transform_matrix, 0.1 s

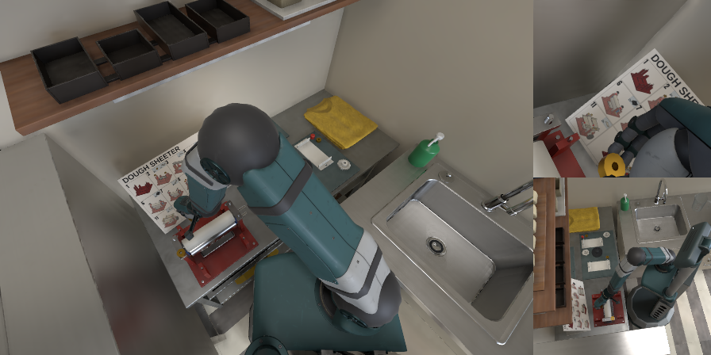R 317 436 219, 0 0 -100, 53 85 0, 20, tips 15 28 124, 24 63 125, 6 61 125. Base. Camera 9 174 971, 53 1 -85, 1 -100 0
matrix: -0.848 0.530 0.003 0.317 0.530 0.848 -0.001 0.436 -0.003 0.000 -1.000 0.219; gripper: 0.020; thumb: 0.015 0.028 0.124; index: 0.024 0.063 0.125; middle: 0.006 0.061 0.125
base: 0.000 0.000 0.000

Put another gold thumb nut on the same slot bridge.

matrix: -0.895 0.446 0.003 0.276 0.446 0.895 -0.001 0.474 -0.003 0.000 -1.000 0.219; gripper: 0.005; thumb: 0.016 0.038 0.122; index: 0.023 0.058 0.124; middle: 0.006 0.056 0.123
